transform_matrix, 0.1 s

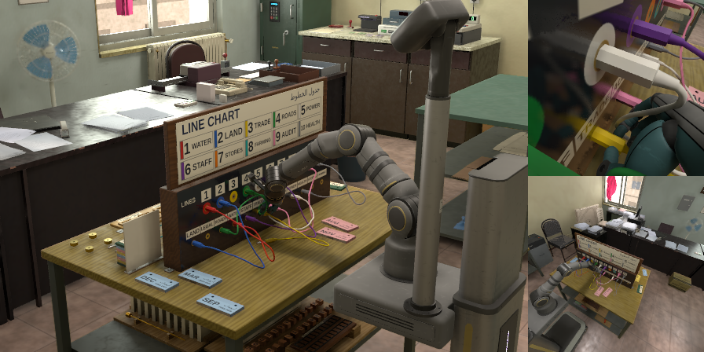R 647 -122 67, 51 17 -84, 3 -98 -18, 4, tips 14 28 89, 15 51 91, 5 37 57. Base. Camera -711 1570 942, 59 -74 -32, -78 -62 -1
matrix: 0.859 0.031 0.510 0.647 -0.065 -0.983 0.169 -0.122 0.507 -0.179 -0.843 0.067; gripper: 0.004; thumb: 0.014 0.028 0.089; index: 0.015 0.051 0.091; middle: 0.005 0.037 0.057
base: 0.000 0.000 0.000

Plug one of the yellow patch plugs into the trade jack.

matrix: 0.862 0.033 0.507 0.642 -0.062 -0.983 0.170 -0.121 0.504 -0.178 -0.845 0.071; gripper: 0.017; thumb: 0.014 0.018 0.091; index: 0.013 0.061 0.091; middle: 0.005 0.036 0.062
